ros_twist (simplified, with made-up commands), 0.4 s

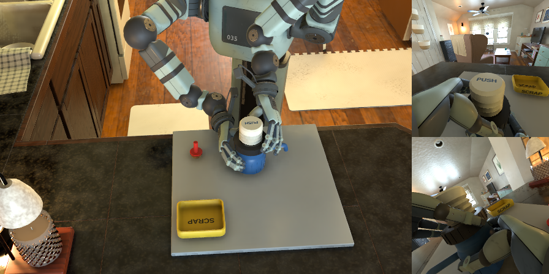R 498 174 966, 21 96 -17, 98 -21 2, 73, tips 13 -3 105, 17 83 105, 3 82 107, -11 82 103. L 497 179 1015, 61 -33 -72, -46 -89 1, 77, tips 11 9 103, 19 -81 106, 2 -80 107, -11 -101 98. Base. Camera 1273 393 1799, -66 -29 -69, -38 93 -3

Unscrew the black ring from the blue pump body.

right_twist: {linear: {x: 0.000, y: 0.000, z: -0.001}, angular: {x: 0.00, y: 0.00, z: 0.00}}
right_gripper: {position: 0.058}
right_thumb: {thumb_x: 0.000, thumb_y: 0.000, thumb_z: 0.000}
right_index: {index_x: 0.000, index_y: 0.000, index_z: 0.000}
right_middle: {middle_x: 0.000, middle_y: 0.000, middle_z: 0.000}
right_ring: {ring_x: 0.000, ring_y: 0.000, ring_z: 0.000}
left_twist: {linear: {x: -0.005, y: -0.001, z: 0.003}, angular: {x: 0.01, y: -0.03, z: 1.16}}
left_gripper: {position: 0.061}
left_thumb: {thumb_x: 0.000, thumb_y: 0.000, thumb_z: 0.000}
left_index: {index_x: 0.000, index_y: 0.000, index_z: 0.000}
left_middle: {middle_x: 0.000, middle_y: 0.000, middle_z: 0.000}
left_ring: {ring_x: 0.000, ring_y: 0.000, ring_z: 0.000}
cmd_vel: {linear: {x: 0.000, y: 0.000}, angular: {z: 0.000}}
